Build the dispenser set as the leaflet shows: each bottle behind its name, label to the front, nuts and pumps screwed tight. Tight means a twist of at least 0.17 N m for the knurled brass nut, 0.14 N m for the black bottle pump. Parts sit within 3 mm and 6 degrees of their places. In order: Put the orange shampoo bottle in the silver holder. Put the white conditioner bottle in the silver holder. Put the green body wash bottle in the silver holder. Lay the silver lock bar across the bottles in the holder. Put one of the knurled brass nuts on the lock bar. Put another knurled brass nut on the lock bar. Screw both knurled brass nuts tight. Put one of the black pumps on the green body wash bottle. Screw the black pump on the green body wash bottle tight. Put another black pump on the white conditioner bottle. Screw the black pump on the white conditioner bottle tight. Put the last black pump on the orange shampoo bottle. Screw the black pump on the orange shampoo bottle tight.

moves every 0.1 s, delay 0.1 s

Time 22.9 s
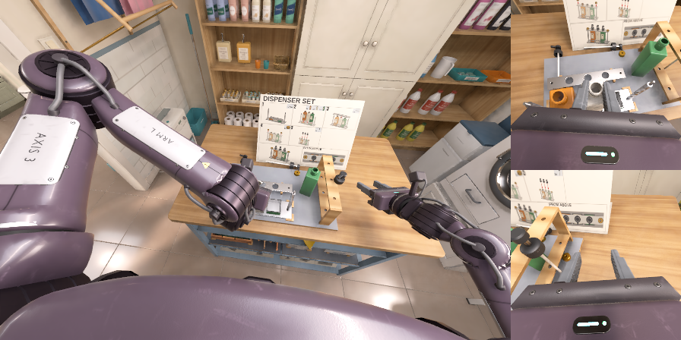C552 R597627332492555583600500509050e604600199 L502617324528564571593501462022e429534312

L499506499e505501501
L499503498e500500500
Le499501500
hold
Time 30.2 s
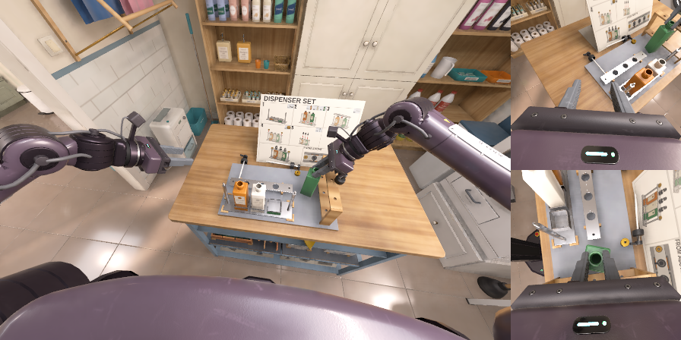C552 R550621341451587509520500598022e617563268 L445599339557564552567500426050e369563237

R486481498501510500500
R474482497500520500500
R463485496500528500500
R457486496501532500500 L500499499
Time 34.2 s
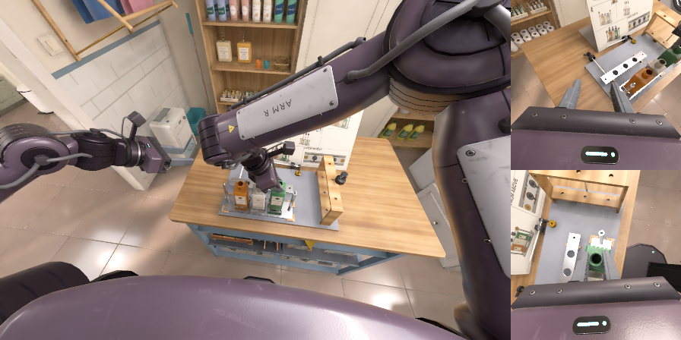C552 R518614320550587507513501401022e539512288 L446599339557564552567500426050e370562237

R501511498
R501511498
R501510499e499512506
R501507499e500510505
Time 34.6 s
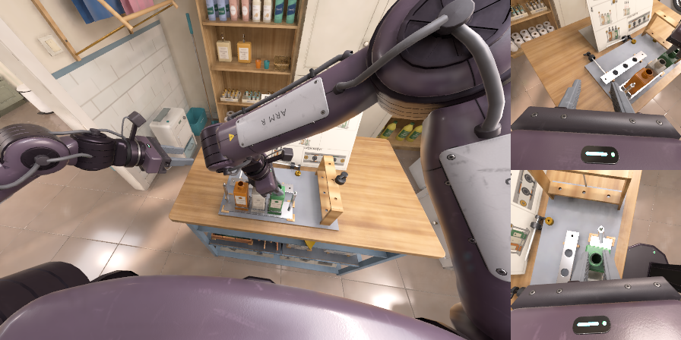C552 R518620320550586508514501401022e538514289 L446599339557564552567500426050e370562237

R501503499e499505503
hold
hold
hold
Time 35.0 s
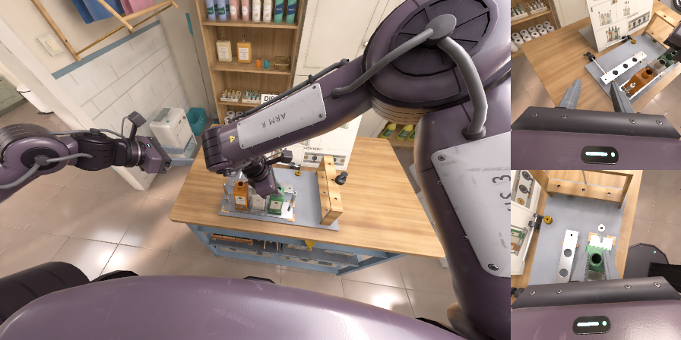C552 R518621320549587508514501401022e538517290 L446599339557564552567500426050e370562237

hold
R501500499500500500524
hold
hold
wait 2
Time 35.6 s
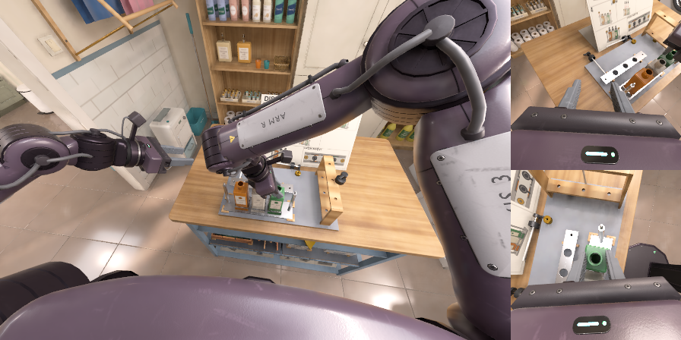C552 R518621320550587508514501401039e538517291 L446599339557564552567500426050e370562237

hold
R501498498 L502499499500500500512
R501493498 L506499499500503500500
R502487499501499500500e498489493 L513499500500507500500
R508480501501495499500e500480487 L527499501499514501500
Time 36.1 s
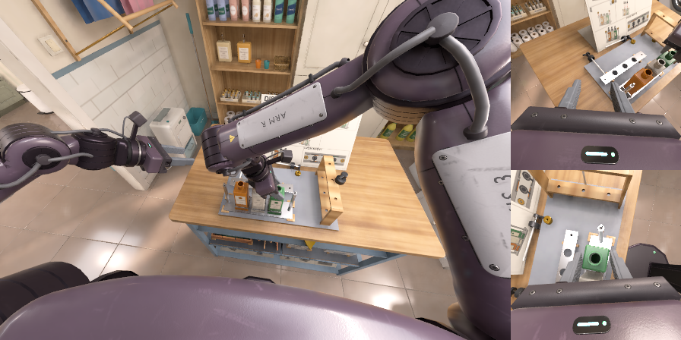C552 R518620320550587508514501401046e539516290 L447599339558564550566500425052e370562238

R516474502500490498504e507474484 L540499502499521501500
R531475505500481497500e520471484 L548499503500525502500
R544479508501471496500e532470482 L552499503500527502500
R551482509503466495500 L553499503500528501500
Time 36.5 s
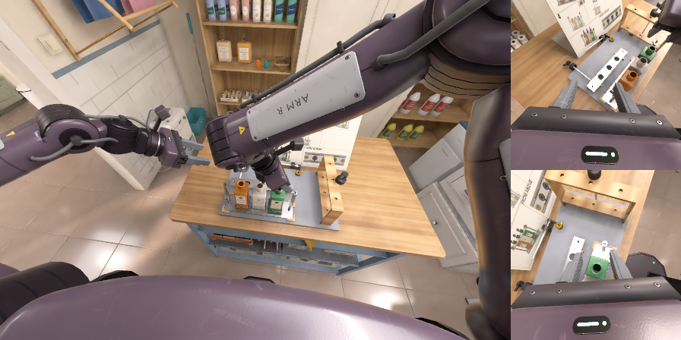C552 R526610322550585517531501405047e544505284 L463599340569566531541500409062e372550257

R553483509504465495500 L552499503500528501500
R552484508504464495500 L548503502500525502500
R549485507504465495500e561484464 L542509501500521501500
R538488505504473497500e553492466 L529513500501512500500
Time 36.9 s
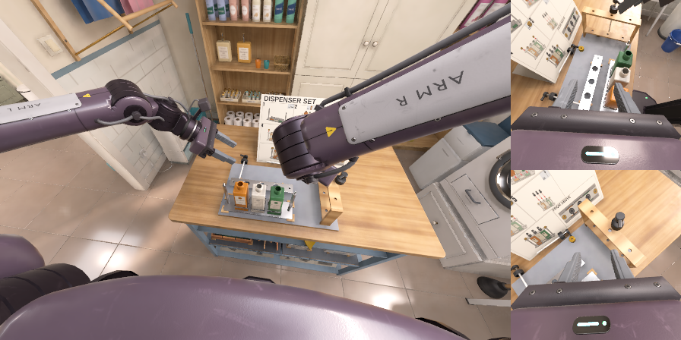C552 R548603327539580546576501435050e566493272 L485600342573568500500499400062e384537283

R526491503503481498500 L515515500501505500500
R520492502503485498500e545508476 L508515500
R519492503502485499500e561524476 L508516500500501500500
R520494503502485499500e573542473 L509516500500501500500
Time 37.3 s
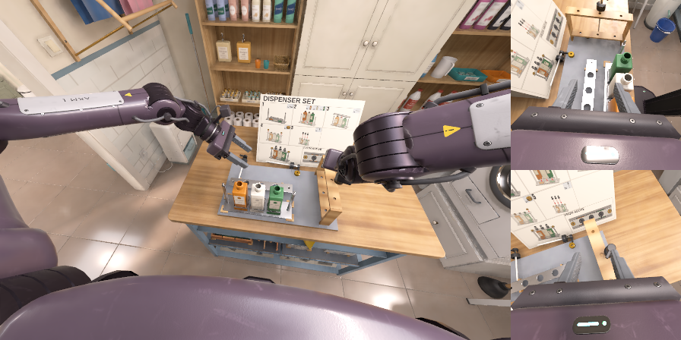C552 R561598329523576561593501464050e588492258 L494607343573568491488500401062e392537293

R523496500502486499500e571556468 L511518501
R522497498502486500500e562564461 L511519500
R520496497503486500500e549569457 L508518499
R518496496503486499500e536572456 L506518499
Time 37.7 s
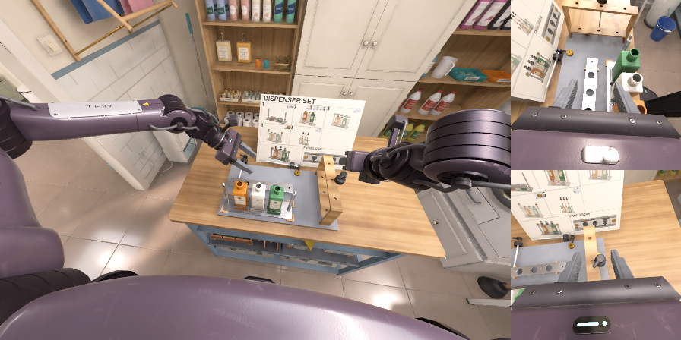C552 R570596330509574567599501486050e618515242 L498615343573568490486499401062e395540297

R517497495502486499500e523574459 L506518500
R516499493502486500500 L507519500
R517502491503486500500 L508521500
R517501490503486500500e493561467 L509521501
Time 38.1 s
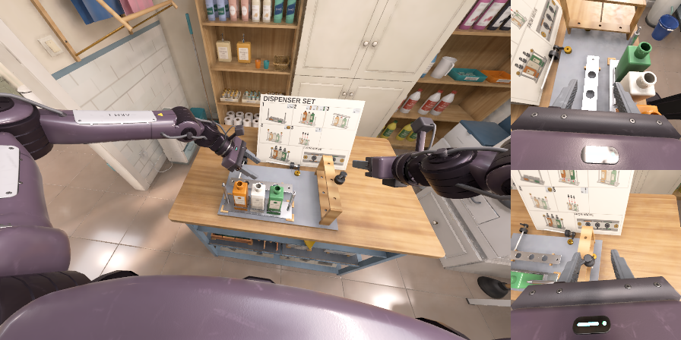C552 R578595329494571570600501508050e630549223 L501624344573568490486499401062e399544301

R517501488502485501500e489542472 L509521500
R523503484503480501500e486531469 L511528501
R529503480504476501500e487518469 L514536501
R526502482504479501500e492506480 L512530500
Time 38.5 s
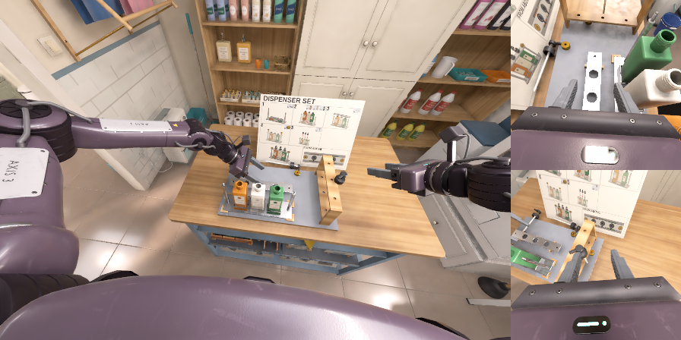C552 R587596323475567570594501533050e625572208 L506635344573568490486499401062e405549305

R517500489503486501500 L507518500
R507499494501493500500 L502508500
L499502500
hold
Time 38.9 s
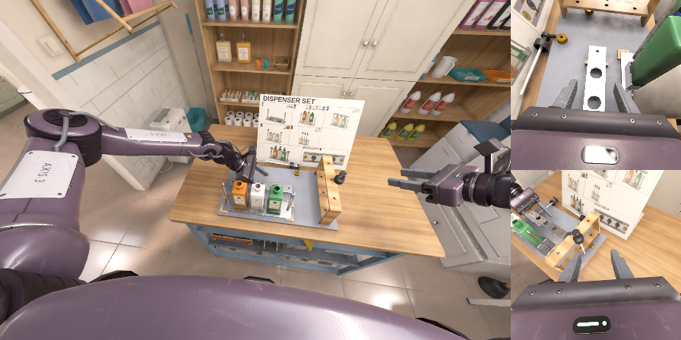C552 R596597318459564565584500554050e622574202 L510645345573568490486499401062e409555308

hold
hold
hold
hold
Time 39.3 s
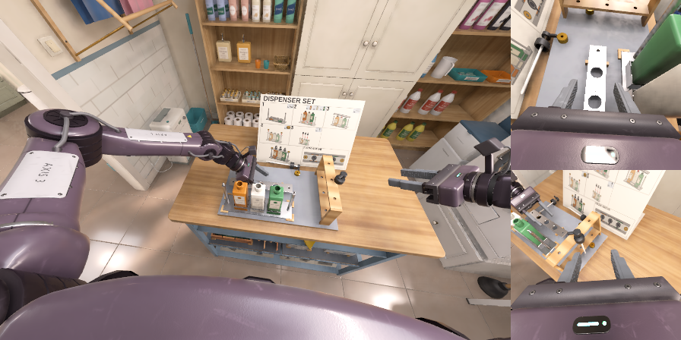C552 R596597318459564565584500554050e622574202 L510645345573568490487499401062e410555308

R498499500 L499499499
hold
R498499499 L499499499
hold
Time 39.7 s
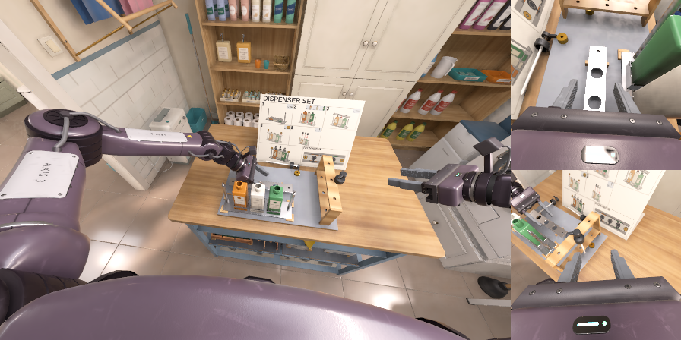C552 R596597318459564565584500554050e622574202 L510645345573568490487499401062e410555308

hold
L500501499
L501504499
L503507498
L504510498
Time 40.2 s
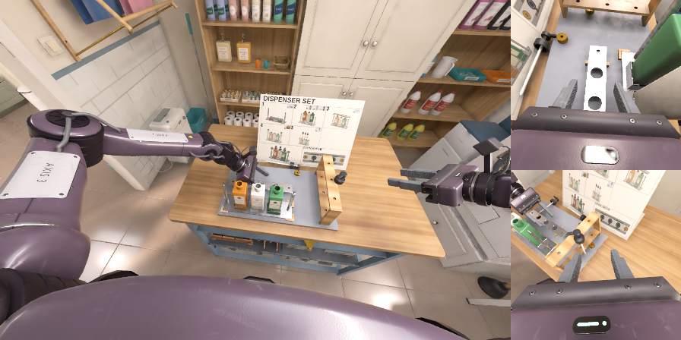C552 R596597318459564565584500554050e622574202 L511646345573568490487500401062e411555308

L504511498
L504510498501500500500
L502507499
L500504499
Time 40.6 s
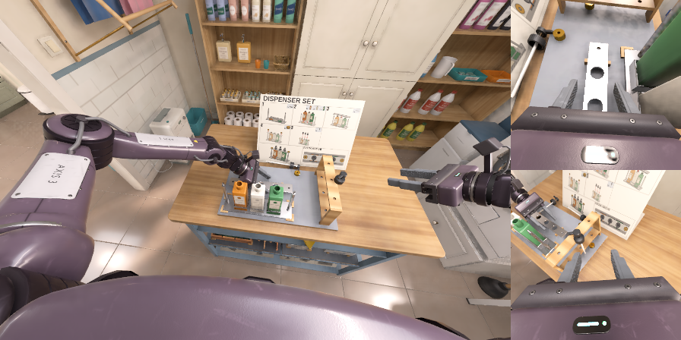C552 R596597318459564565584500554050e622574202 L513650344573568490487500401062e413558309

hold
L499500499
L499499499500500500460
L499499499500500500460
L499499499500500500460
hold
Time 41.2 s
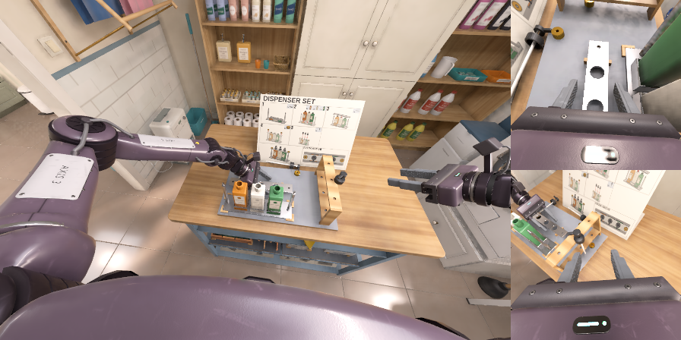C552 R596597318459564565584500554050e622574202 L513652344573568490486500401062e414559309

L499499499500500500460
L499499499500500500460
hold
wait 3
L499495499
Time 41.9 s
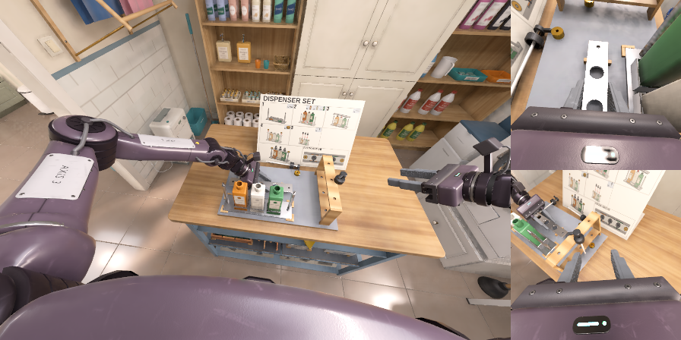C552 R596597318459564565584500554050e622574202 L513652344572568490486500401039e414559309

L499488499
L499476498
L498465495e491479497
L498455491e488473495
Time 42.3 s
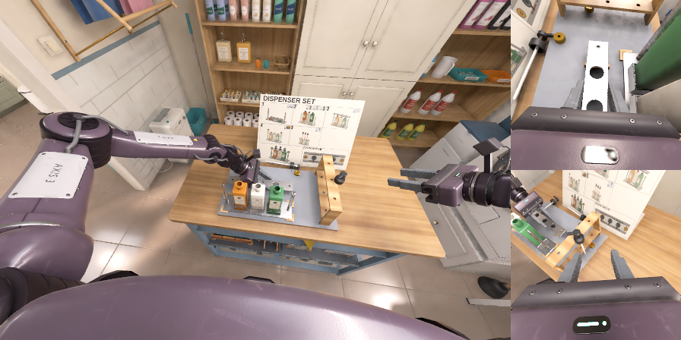C552 R596597318459564565584500554050e622574202 L513646344573568490487500401039e412556309

L498449489
L498447487
L497450484
L496461476501501500500
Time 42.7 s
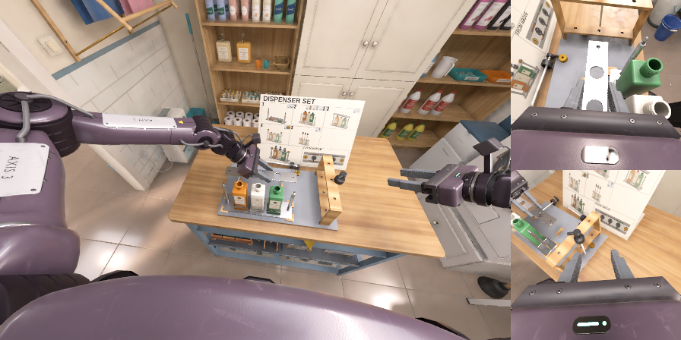C552 R596597318459564565584500554050e622574202 L513625340572568491487500401039e405544305

L495475469503501500500
L495487466508500499500
L495496467513500498500
L496501475513500498500
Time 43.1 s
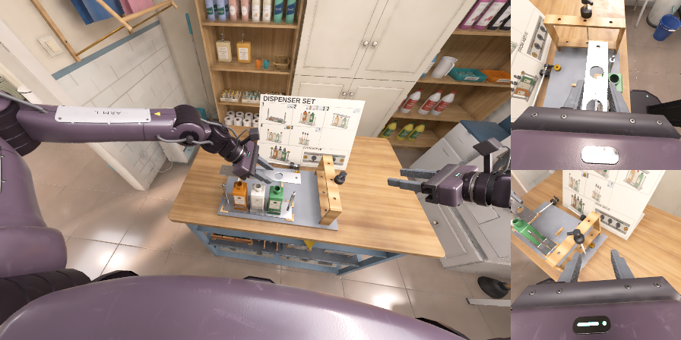C552 R596597318459564565584500554050e622574202 L511613328572569495486507401039e396540298

L497503484510500498500e493501493
L498504492e496500497
L499503497501501499500
hold
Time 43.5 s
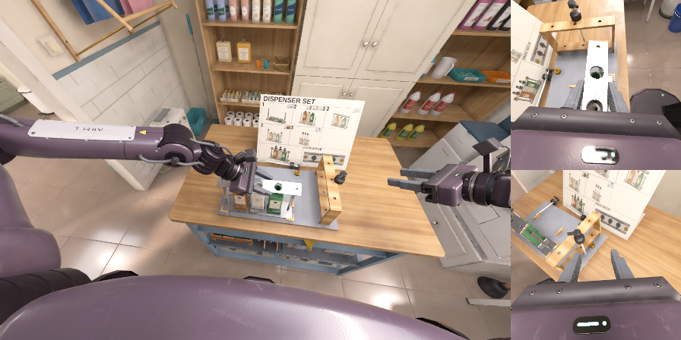C552 R596597319459564565584500554050e623574203 L511614320574567505487522403039e391541294

hold
hold
hold
hold
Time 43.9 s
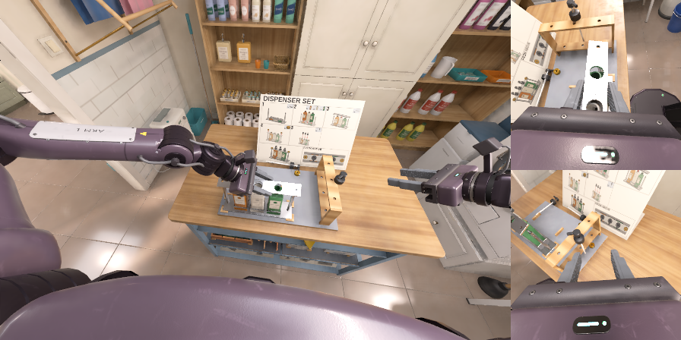C552 R596597319459564565584500554050e622574202 L510615320575566504486522403039e391541294

hold
L498500500
L498500499501500500500
hold
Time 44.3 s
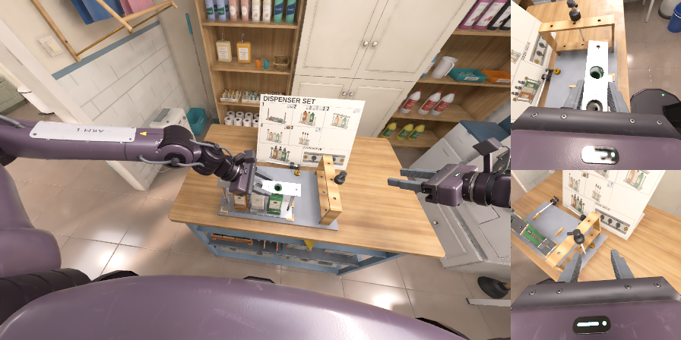C552 R596597319459564565584500554050e622574202 L510615320575566504486522403039e391541294

hold
hold
L499500499
L498501499
L498502499501500501500
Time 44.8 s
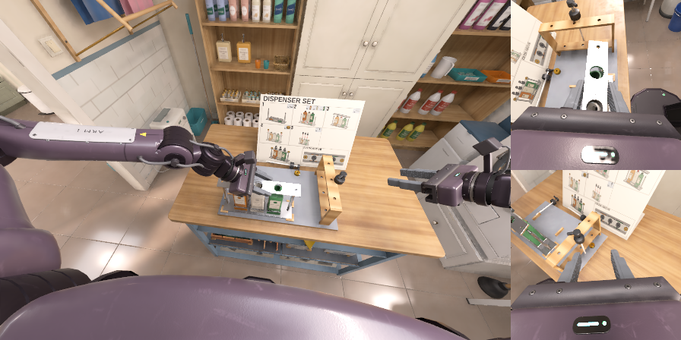C552 R596597319459564565584500554050e622574202 L510615320575566505486522404039e391541294

L498502499
L498502499
L499501501
L499500502
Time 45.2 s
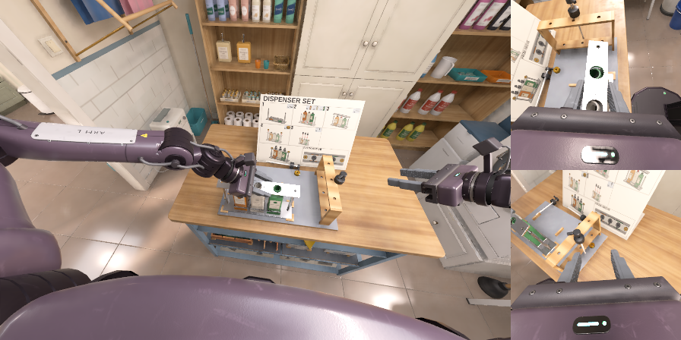C552 R596597319459564565584500554050e622574202 L510617320574567505486523404039e391541294

L499500502499499500500
L499500501495499501500
L499500500492500501500
L499501500489500501500
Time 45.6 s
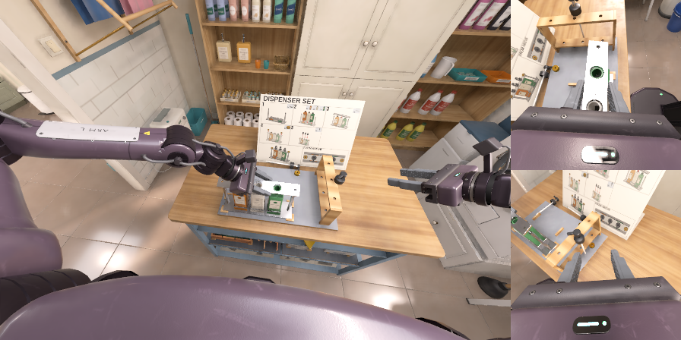C552 R596597319459564565584500554050e622574202 L510617321573568502487518403039e392541295

L499502499487500502500
L499501499490501501500
L499500499495500500500
L499500498498500500500
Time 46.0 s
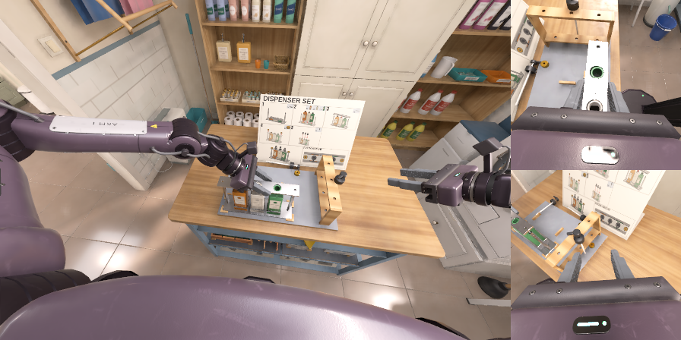C552 R596597318459564565584500554050e622574202 L510618321572569491486502401039e395541297

hold
hold
hold
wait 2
L498501499
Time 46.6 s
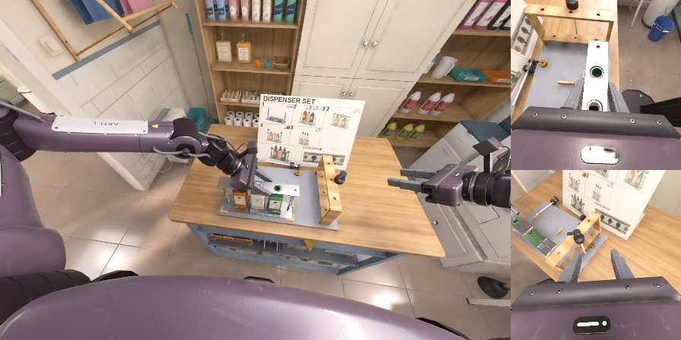C552 R596597318459564565584500554050e622574202 L510618321572569490486501401039e395542297

L498502499
L499503500
L499504499
L499505499
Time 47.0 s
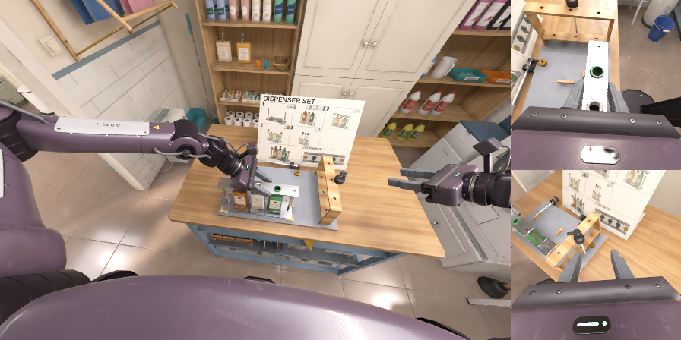C552 R596597318459564565584500554050e622574202 L510619321572569490486501401039e395542298

L499505499500499500500
L498504499
L498502499
hold
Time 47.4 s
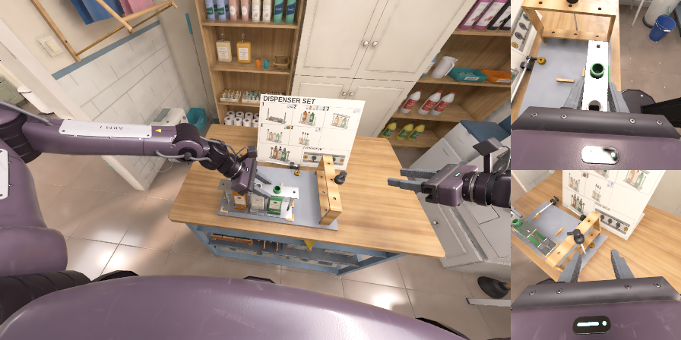C552 R596597318459564565584500554050e622574202 L510622321572569491487501401039e396543298

L499500499
hold
hold
L499499499500500500517
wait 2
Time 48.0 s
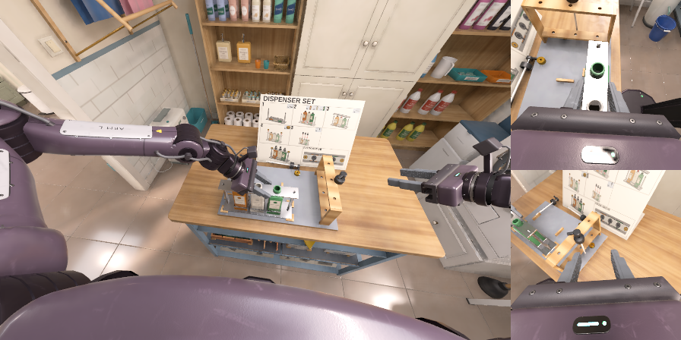C552 R596597318459564565584500554050e622574202 L510622321572568491487501401039e396543298

hold
hold
L498500499
L498499499
L498494499
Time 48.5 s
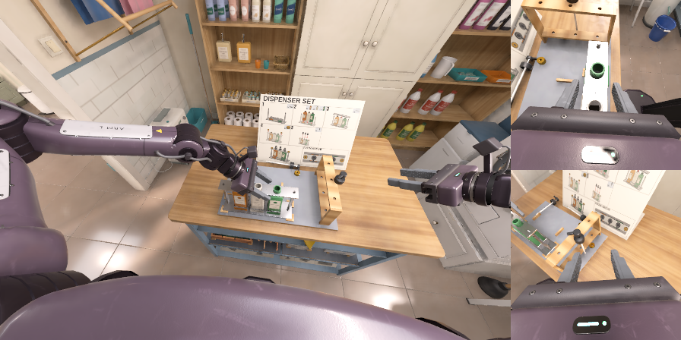C552 R596597319459564565584500554050e622574202 L510622321572569491487501401056e396543298

L499488499500500500482
L503479503500498500500
L507474509500496500500e503488501
L515480519500493499500e513491508
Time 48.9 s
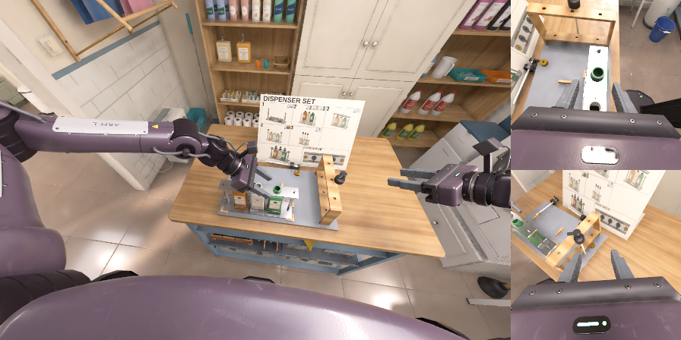C552 R596597318459564565584500554050e622574202 L511617322572569492488501401056e395542297

L525488530500491499500
L530495537500490499500
L532498540500490498500
L531504538500490498500
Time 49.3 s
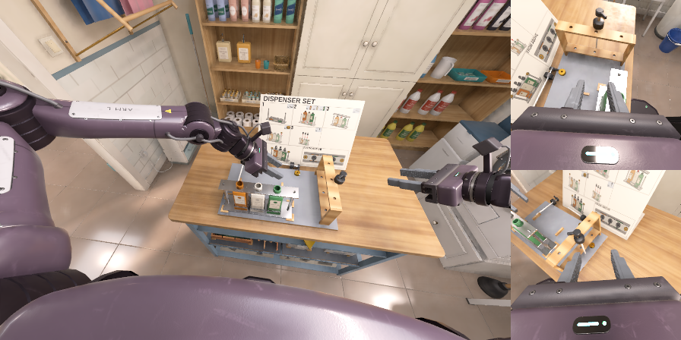C552 R596597319459564565584500553050e622574203 L521611335573568501501500400038e404539303

L528509535501489499500
L522522529501489499500
L517534523501490499500
L514544519501490499500e525526510
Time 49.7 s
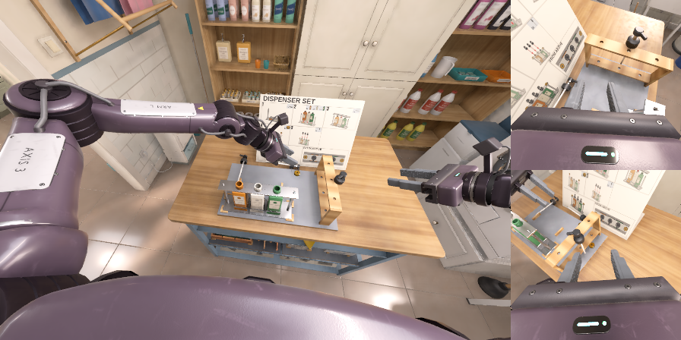C552 R595597318459564565584500554050e622574202 L534616350574567512516500401038e417544311

L512547517501489498500e525528507
L510547515500489498500e524533505
L509544513500491499500
L506533509501493500500
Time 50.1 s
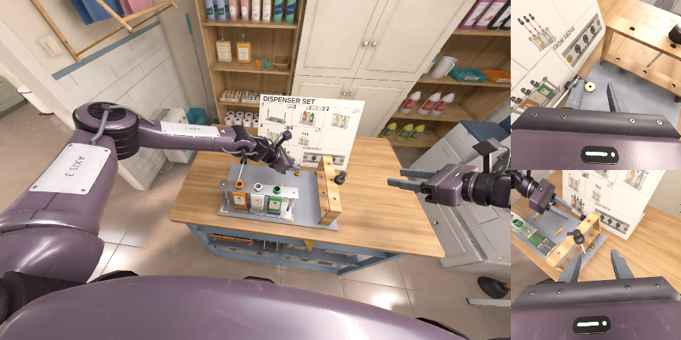C552 R595597318459564565584500553050e622574202 L541636359572565524532499405038e428557314

L503519505501496500500
L500509502501498499500
hold
hold
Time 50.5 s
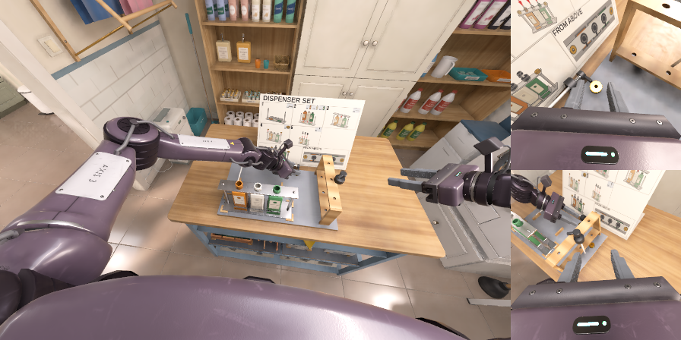C552 R595597318459564565584500554050e622574202 L543646362571564529538500407038e433564314

hold
L500502499
L501505499
L503508499
